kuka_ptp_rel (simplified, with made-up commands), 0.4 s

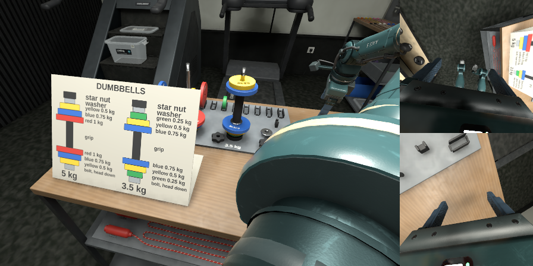R joints 21 116 -75 62 -39 48 -77, 156 -819 111, 13 -25 -96, 24 -93 27, 92. L joints 126 23 -115 62 123 -97 34, 547 180 317, 0 0 -100, 0 -100 0, 110. Torso joints 319. Base. Head -49 39. Camera 86 -64 479, 51 -59 -63, -75 -66 0

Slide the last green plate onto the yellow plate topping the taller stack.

R: PTP_REL {A1 -0.02, A2 0.17, A3 0.02, A4 0.21, A5 -0.02, A6 -0.06, A7 0.08}
L: PTP_REL {A1 0.00, A2 0.11, A3 -0.01, A4 0.05, A5 -0.01, A6 0.02, A7 -0.05}
SET_base({forward 62.6, left 20.5, turn_left 6.46})
